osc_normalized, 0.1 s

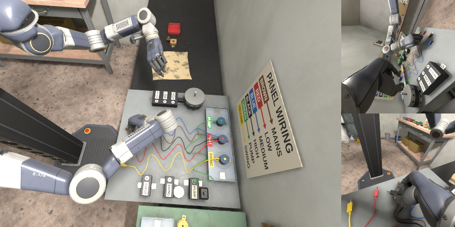R 413 -6 43, -31 -31 -90, -70 71 -1, 1, tips 15 35 125, 16 58 126, 6 44 67, -9 40 60, -21 40 54. L 531 259 171, 53 -34 -78, 14 94 -31, 10, tips 15 -29 124, 15 -65 126, 7 -44 74, -10 -41 66, -21 -39 59. Base. Camera 577 -251 752, 0 46 -89, 100 5 3

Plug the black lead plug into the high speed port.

[0.081, 0.087, 0.059, 0.109, -0.116, -0.006, 1.00, 0.000, 0.000, 0.000, 0.000, 0.000, 0.000, 0.000, 0.000, 0.000, -0.006, 0.005, -0.002, 0.000, 0.000, 0.000, 0.000, 0.000, 0.000, 0.000, 0.000, 0.000, 0.78, 0.000, 0.000, 0.000, 0.000, 0.000, 0.000, 0.000, 0.000, 0.000, 0.000, 0.000, 0.000, 0.000, 0.000, 0.000, 0.000, 0.000, 0.000]
